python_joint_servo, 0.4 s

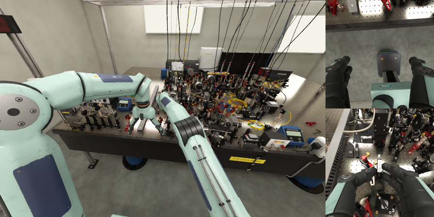R joints -39 70 -33 48 -25 47 117, 878 65 1033, 63 -7 -77, -8 -100 2, 10, tips 0 -18 176, 15 14 178, -15 14 178. L joints -21 15 -2 101 -44 85 92, 507 162 1147, 0 0 -100, 0 -100 0, 152, tips 0 92 177, 15 -91 178, -15 -91 178. Torso joints 522. Camera 58 11 1626, 82 10 -57, 12 -99 0
right.servo_j([-0.684, 1.225, -0.568, 0.844, -0.440, 0.824, 2.038])
right.gripper.move(0.010)
right.move_thumb(0.000, -0.018, 0.176)
right.move_index(0.015, 0.014, 0.178)
right.move_middle(-0.015, 0.014, 0.178)
left.servo_j([-0.372, 0.259, -0.031, 1.771, -0.769, 1.485, 1.611])
left.gripper.move(0.152)
left.move_thumb(0.000, 0.092, 0.177)
left.move_index(0.015, -0.091, 0.178)
left.move_middle(-0.015, -0.091, 0.178)
torso.move(0.522)

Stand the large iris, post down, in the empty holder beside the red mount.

right.servo_j([-0.698, 1.193, -0.572, 0.842, -0.452, 0.850, 1.999])
right.gripper.move(0.016)
right.move_thumb(0.000, -0.022, 0.176)
right.move_index(0.015, 0.020, 0.178)
right.move_middle(-0.015, 0.020, 0.178)
